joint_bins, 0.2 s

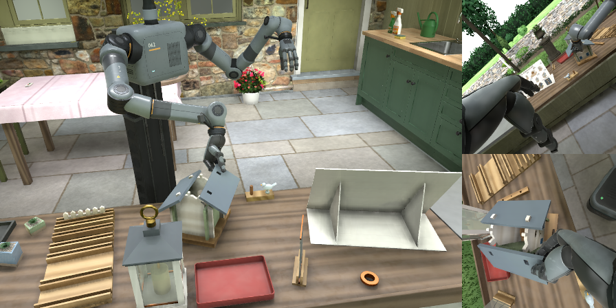R joints 53 41 -69 84 32 -83 -118, 693 -231 1005, 87 -29 -40, -48 -28 -83, 3, tips 17 35 124, 24 54 125, 6 54 124, -14 43 57. L joints 12 41 32 116 77 -99 -26, 503 400 1205, 17 -14 -98, -74 63 -22, 96, tips 17 13 122, 29 -106 123, 6 -107 125, -18 -107 121. Torso joints 796. Base. Camera 1466 -963 1640, -62 63 -47, 72 69 -3

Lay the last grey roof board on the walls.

128 128 126 126 126 127 129 0 128 128 128 128 128 128 128 128 128 128 128 128 128 128 128 128 128 128 128 255 128 128 128 128 128 128 128 128 128 128 128 128 128 128 128 128
